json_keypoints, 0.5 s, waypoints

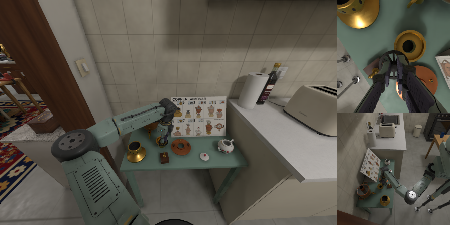R 716 100 116, 6 12 -99, 94 -34 1, 11. Base. Camera 244 10 648, 82 9 -57, 11 -99 0
{"arm": {"points": [709.7, 84.9, 234.8, 701.7, 104.9, 115.8, 731.1, 94.4, 116.1]}, "base": [0.0, 0.0, 0.000]}

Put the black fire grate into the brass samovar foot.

{"arm": {"points": [667.4, 240.2, 252.7, 665.1, 258.9, 133.8, 683.8, 250.9, 133.9]}, "base": [-0.2, -0.3, 0.000]}
